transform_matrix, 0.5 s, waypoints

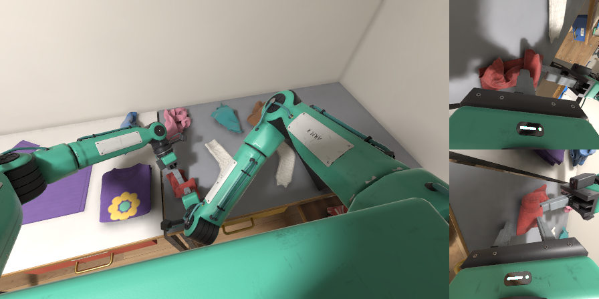R 418 52 836, 73 17 -67, 65 15 75, 55. L 495 79 831, -63 -28 -72, -66 -29 69, 0. Base. Head -12 54. Camera 126 -14 1512, 57 -12 -81, -21 -98 0
right matrix: -0.229 0.648 0.726 0.418 0.974 0.153 0.170 0.052 -0.001 0.746 -0.666 0.836; gripper: 0.055
left matrix: 0.402 -0.661 -0.634 0.495 -0.915 -0.285 -0.284 0.079 0.006 0.694 -0.720 0.831; gripper: 0.000
base: 0.000 0.000 0.000
head: -0.211 0.942

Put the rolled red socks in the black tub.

right matrix: -0.228 0.648 0.726 0.437 0.974 0.153 0.170 0.056 -0.001 0.746 -0.666 0.837; gripper: 0.058
left matrix: 0.402 -0.660 -0.634 0.502 -0.916 -0.286 -0.283 0.081 0.006 0.695 -0.719 0.821
